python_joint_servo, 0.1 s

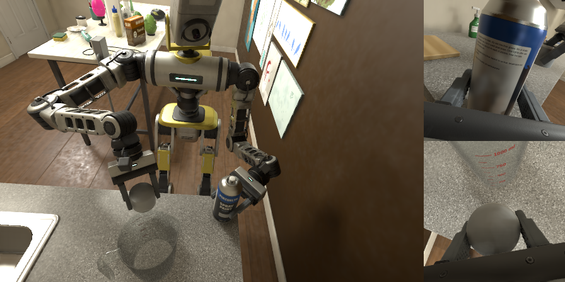R joints 75 37 -69 110 -117 80 38, 497 -73 987, 45 27 -85, 52 -85 0, 64. L joints 7 1 15 114 -109 71 -55, 490 148 973, 65 -75 -8, -75 -66 0, 65. Torso joints 399. Camera 790 66 1496, -73 6 -68, -1 100 10
right.servo_j([1.304, 0.642, -1.205, 1.927, -2.044, 1.400, 0.665])
right.gripper.move(0.064)
left.servo_j([0.125, 0.022, 0.270, 1.984, -1.894, 1.243, -0.962])
left.gripper.move(0.065)
torso.move(0.399)

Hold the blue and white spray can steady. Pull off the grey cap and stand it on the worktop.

right.servo_j([1.232, 0.647, -1.246, 1.928, -2.130, 1.339, 0.684])
right.gripper.move(0.054)
left.servo_j([0.126, 0.024, 0.268, 1.984, -1.899, 1.246, -0.957])
left.gripper.move(0.055)
